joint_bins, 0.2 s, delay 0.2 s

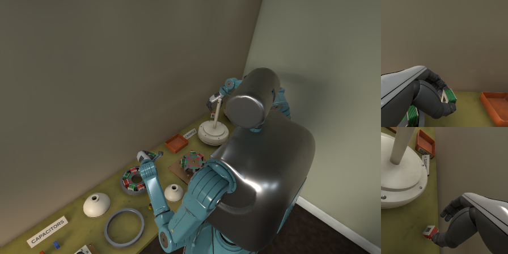R joints 67 67 -68 73 94 -54 -52, 538 -486 867, 3 -27 -96, 69 71 -17, 40, tips 15 19 124, 21 74 126, 4 74 126. L joints 13 16 -17 108 29 -49 51, 519 93 841, 18 -74 -64, -97 -24 0, 25, tips 16 -26 124, 21 -66 125, 4 -66 125. Torso joints 292. Base. Camera -104 570 1733, 47 -59 -65, -74 -67 8

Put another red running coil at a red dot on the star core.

126 125 128 123 129 130 124 107 128 128 128 128 128 128 128 128 128 128 128 128 128 128 128 128 29 128 128 128 128 128 128 128 128 128 128 128 128 128
